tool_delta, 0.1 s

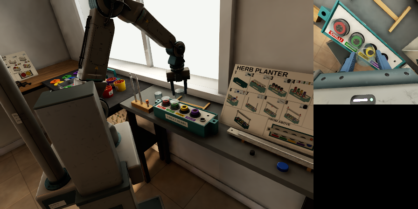R 53 457 889, 0 100 1, 100 0 0, 51. Base. Camera 624, -7 50 86, 99 14 0

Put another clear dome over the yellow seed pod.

R474514524500500500490
